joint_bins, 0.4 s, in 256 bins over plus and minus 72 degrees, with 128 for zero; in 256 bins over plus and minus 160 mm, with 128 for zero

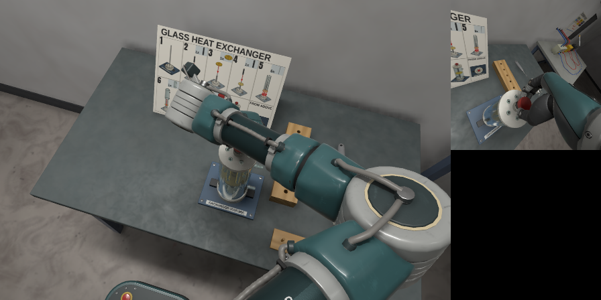R joints 84 43 -106 106 49 -93 127, 538 -198 317, 1 1 -100, 54 -84 0, 23, tips 15 26 124, 24 62 125, 6 67 125, -10 43 56, -22 42 51. Torso joints 889. Base. Camera 205 -235 918, 45 9 -89, 28 -96 4

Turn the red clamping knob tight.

122 116 139 106 150 105 165 24 128 117 131 129 132 130 129 133 130 128 128 128 128 128 128 128 128 128 128
